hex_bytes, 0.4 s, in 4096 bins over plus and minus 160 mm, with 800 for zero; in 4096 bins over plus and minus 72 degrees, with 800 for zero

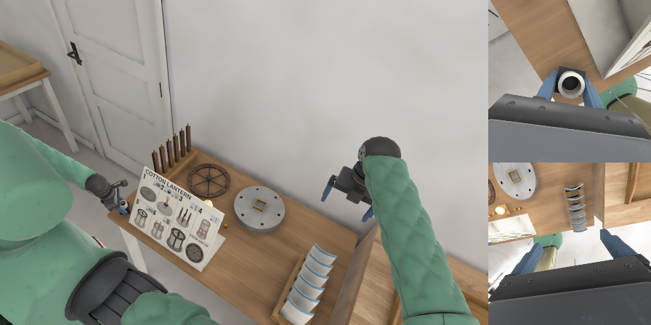R 358 631 450, 0 100 0, 87 0 -50, 110. L -439 1191 761, 33 94 11, 31 0 -95, 46. Base. Camera 1981, 8 73 68, 99 -11 0

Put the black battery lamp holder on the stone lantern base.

7FA7FA7FB8008008000009E37BF4287E17FC858A12800800800
